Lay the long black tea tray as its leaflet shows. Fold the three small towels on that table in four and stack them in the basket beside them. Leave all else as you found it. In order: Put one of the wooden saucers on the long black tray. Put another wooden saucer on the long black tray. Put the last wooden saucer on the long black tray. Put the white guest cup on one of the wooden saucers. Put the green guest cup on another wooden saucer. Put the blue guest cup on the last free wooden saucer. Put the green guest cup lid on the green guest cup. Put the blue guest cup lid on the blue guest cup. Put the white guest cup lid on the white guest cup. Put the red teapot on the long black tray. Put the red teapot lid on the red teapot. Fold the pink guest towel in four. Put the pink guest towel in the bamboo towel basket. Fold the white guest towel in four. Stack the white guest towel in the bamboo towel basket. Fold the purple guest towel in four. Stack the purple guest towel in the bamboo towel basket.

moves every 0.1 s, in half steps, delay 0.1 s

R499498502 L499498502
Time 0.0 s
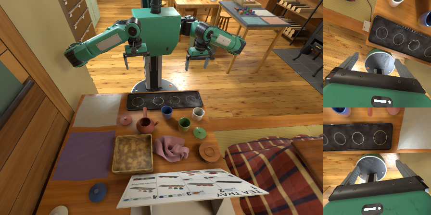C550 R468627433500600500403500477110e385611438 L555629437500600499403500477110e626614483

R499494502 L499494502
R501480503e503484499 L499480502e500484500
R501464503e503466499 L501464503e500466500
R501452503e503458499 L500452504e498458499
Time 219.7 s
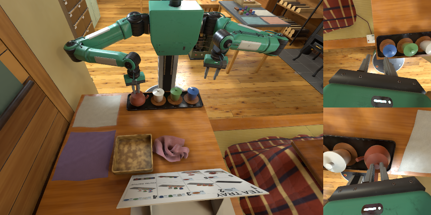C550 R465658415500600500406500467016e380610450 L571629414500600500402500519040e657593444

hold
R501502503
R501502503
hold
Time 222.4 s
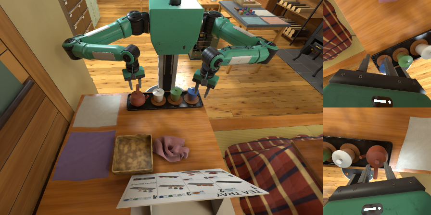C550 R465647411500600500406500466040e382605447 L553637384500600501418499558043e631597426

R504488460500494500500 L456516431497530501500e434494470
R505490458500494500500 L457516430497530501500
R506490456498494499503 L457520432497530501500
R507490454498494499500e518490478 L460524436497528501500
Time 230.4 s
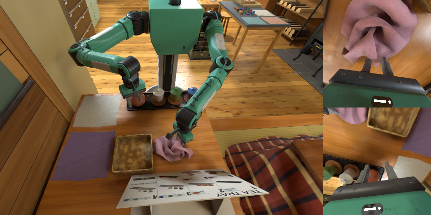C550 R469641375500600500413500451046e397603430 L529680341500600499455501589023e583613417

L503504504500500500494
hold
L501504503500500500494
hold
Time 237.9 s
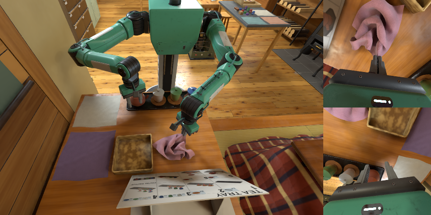C550 R469641375500600500413500451046e397603430 L533661345500600500452500588002e593606416

L525462521502496501500e533482501
L531462524502494501500
L536464527500492500500
L539468530500492500500
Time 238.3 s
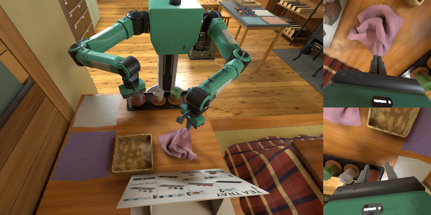C550 R469641375500600500413500451046e397603430 L539653349500600500448500585002e603602417

L540470531500494500500
L540474531500494500500
L542476532502492501500
L542474532502492501500
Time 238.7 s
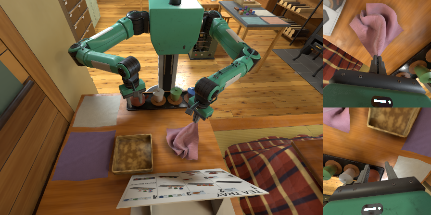C550 R469641375500600500413500451046e397603430 L548648356500600500443500582002e615601420

L542474532500494500500e547488514
L542474532501494498500
L540474531503494499500
L538476527502494501500
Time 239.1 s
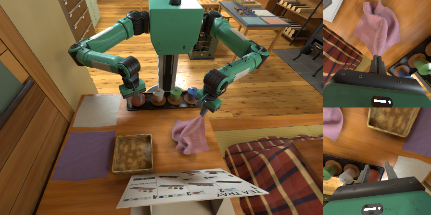C550 R469641375500600500413500451046e397603430 L557642363500600500440500580002e626599423

L533480523500494500500
L524486519500496500500
L514492513
L505496507
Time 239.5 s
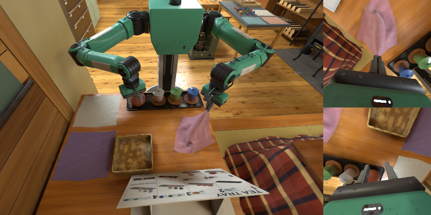C550 R469641375500600500413500451046e397603430 L562639366500600500437500578002e632598426

hold
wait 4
L500498500
hold
hold
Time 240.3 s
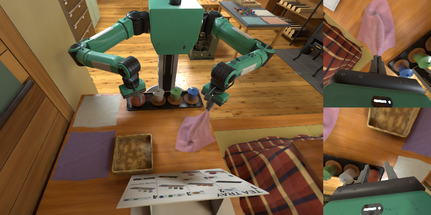C550 R469641375500600500413500451046e397603430 L562639366500600500437499578002e632598426

hold
L499494502500498500500
L496486500499498502500
L491474496496498503500
L488462492496496505500
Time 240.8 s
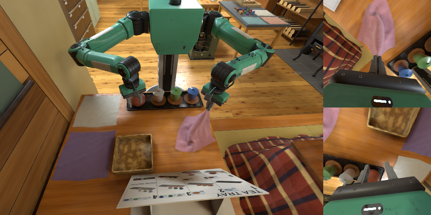C550 R469641375500600500413500451046e397603430 L561638366499600500437499577002e631597426

L487454489495496506500
L486448488495496506500
L485446486495496506500
L483446485493496505500e486474493
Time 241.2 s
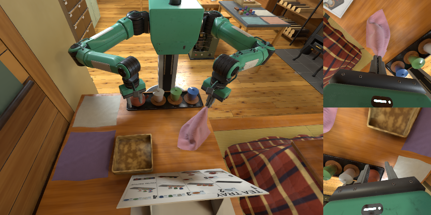C550 R469641375500600500413500451046e397603430 L558628363495600496434499575002e629593424

Re504502497 L482446487493494505500e484472492
L482448487495494506500e483478494
L478450485494496508500e479480492
L474452481492496507500
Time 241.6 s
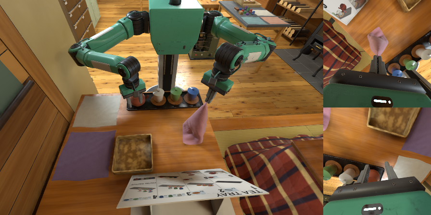C550 R469641375500600500413500451046e397604430 L554616359490599491432500573002e625587423

L469456478492494507500
L465462476493496505500
L461468474493496505500
L460472473492496507500
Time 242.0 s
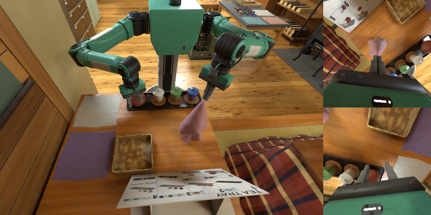C550 R469641375500600500413500451046e397604430 L546607354486598486429500571002e618583421

L458478473494496508500
L456480472495496506500
L456482472493496505500
L454482471490496506500
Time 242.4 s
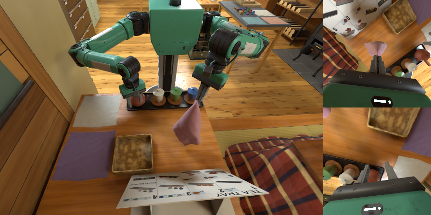C550 R469641375500600500413500451046e397604430 L537603347482597481427500569002e608581418

L456482472492496507500
L456480472493496505500e448482492
L460482473493496505500
L464484478493498505500
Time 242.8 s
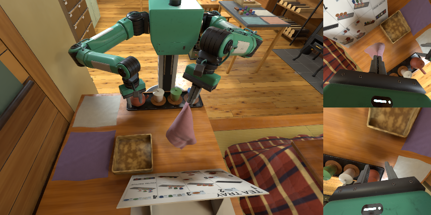C550 R469641375500600500413500451046e397603430 L526599340479595476425500567002e598578417

L471488481496498505500
L478488485496498505500
L487490491496498503500
L493494496
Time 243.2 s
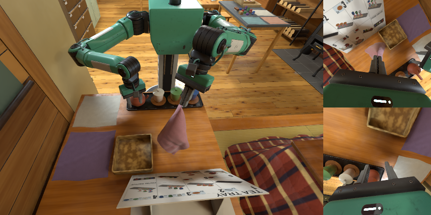C550 R468641375500600500413500451046e397603430 L520597336476593473424500565002e592577416

L496496500
L499498502499500502500
hold
hold
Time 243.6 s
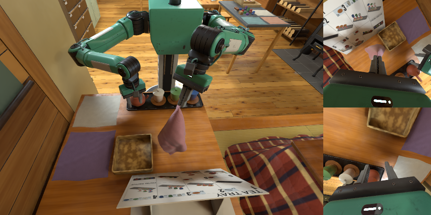C550 R469641375500600500413500451046e397603430 L519597335475593472424500565002e591576416

hold
L503498504
L505498504
hold
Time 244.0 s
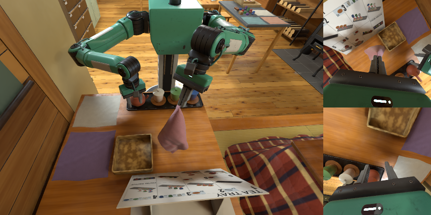C550 R469641375500600500413500451046e397603430 L519597335475593472424500565002e592577416

hold
hold
hold
hold
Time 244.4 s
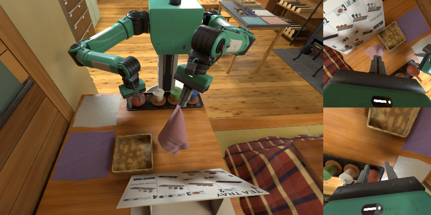C550 R469641375500600500413500451046e397603430 L520597335475593472424500565002e592577416

hold
hold
hold
hold
